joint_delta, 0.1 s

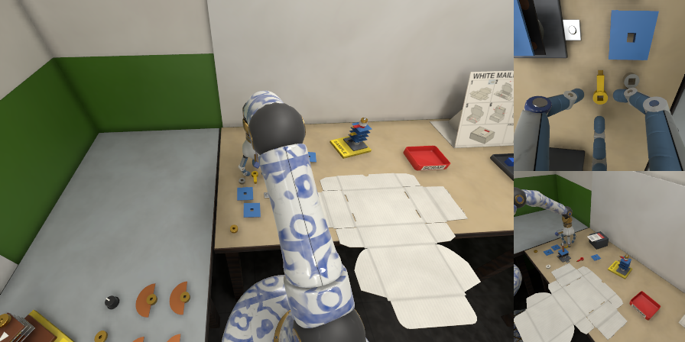R joints -5 46 -11 79 9 56 -57, 617 -22 35, 1 0 -100, 65 76 1, 49, tips 0 -34 146, 27 16 146, -27 16 146. Torso joints 486. Base. Head -15 47. Camera 18 130 690, 66 -17 -73, -26 -97 0

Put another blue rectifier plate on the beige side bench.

R497425495551490489497517t500494500i508505501m491505501 B500500500
